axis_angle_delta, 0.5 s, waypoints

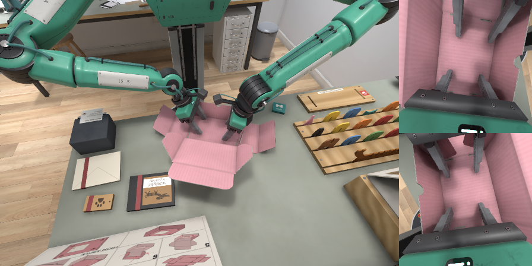R 430 -27 17, 20 42 -88, 91 -42 0, 63. L 478 64 16, -13 -26 -96, -91 42 0, 64. Base. Camera 881 -108 579, -59 10 -80, 19 98 -2

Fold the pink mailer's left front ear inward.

right position: 1.3 -0.7 -1.1; rotation: -0.07 0.00 1.00 14.0; gripper: 6.4
left position: -1.0 0.3 -0.6; rotation: 0.02 0.02 1.00 14.0; gripper: 6.5
base: 0.0 0.0 0.0
